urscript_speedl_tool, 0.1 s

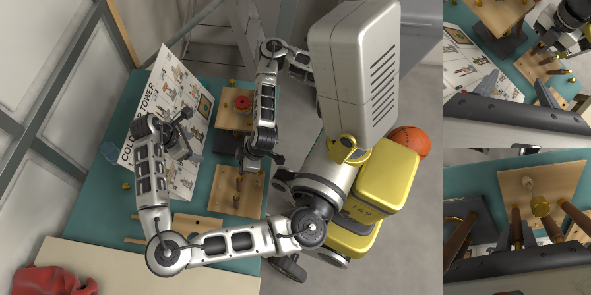R 31 879 374, -26 97 2, -7 0 -100, 21. L -117 744 382, 42 88 20, 42 0 -91, 76. Base. Camera 971, -4 89 45, 100 5 0

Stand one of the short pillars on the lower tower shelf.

speedl(in_tool([-0.020, 0.003, -0.079, 0.00, 0.00, 0.00]), a=5) # right
rq_move(254) # right
speedl(in_tool([0.000, 0.000, 0.000, 0.00, 0.00, 0.00]), a=5) # left
rq_move(79) # left
set_base([0.000, 0.000, 0.00])
